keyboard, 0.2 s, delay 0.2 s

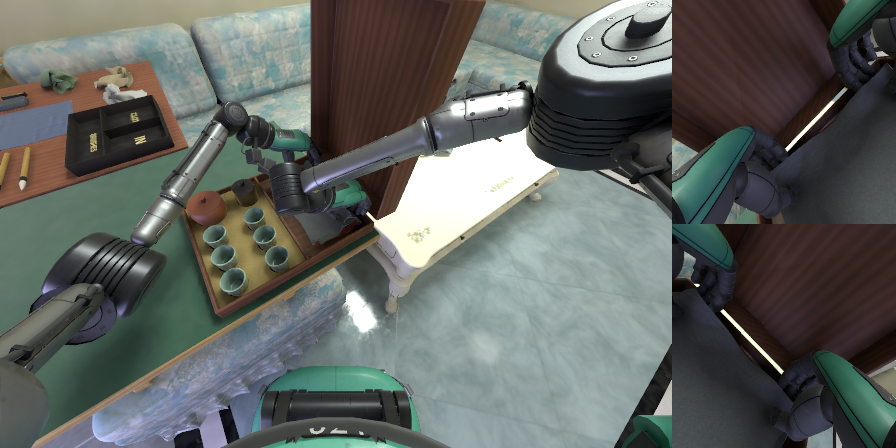R 19 413 337, 14 99 10, 68 -17 71, 22, tips 15 28 124, 21 65 126, 4 65 125, -12 66 121, -28 67 109. L -78 412 484, 19 97 12, -91 22 -35, 22, tips 15 -28 124, 21 -65 125, 4 -66 125, -13 -66 121, -28 -68 109. Base. Head 0 42. Camera 1213, 0 81 59, 100 0 0

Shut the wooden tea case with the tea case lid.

R> d1 r8 w1 x1 L> r8 x1
